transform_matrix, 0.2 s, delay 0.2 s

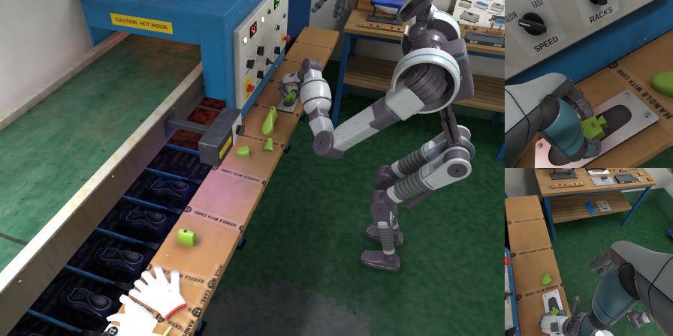R 551 -250 490, 42 13 -90, -62 -68 -39, 119, tips 21 -14 152, 30 130 154, 6 130 155. L 681 -215 36, -2 -17 -99, -99 11 0, 43, tips 22 -24 153, 30 -87 155, 6 -88 154. Base. Camera 198 1692 1274, 26 -69 -67, -94 -35 0
right matrix: 0.663 -0.619 0.421 0.551 -0.720 -0.681 0.131 -0.250 0.205 -0.390 -0.898 0.490; gripper: 0.119; thumb: 0.021 -0.014 0.152; index: 0.030 0.130 0.154; middle: 0.006 0.130 0.155
left matrix: -0.104 -0.994 -0.022 0.681 -0.980 0.106 -0.167 -0.215 0.168 0.004 -0.986 0.036; gripper: 0.043; thumb: 0.022 -0.024 0.153; index: 0.030 -0.087 0.155; middle: 0.006 -0.088 0.154
base: 0.000 0.000 0.000

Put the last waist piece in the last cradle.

right matrix: 0.663 -0.619 0.421 0.551 -0.720 -0.681 0.131 -0.250 0.206 -0.390 -0.897 0.490
left matrix: -0.103 -0.994 -0.023 0.681 -0.980 0.106 -0.167 -0.215 0.169 0.006 -0.986 0.048; gripper: 0.051; thumb: 0.022 -0.019 0.153; index: 0.030 -0.093 0.155; middle: 0.006 -0.094 0.154
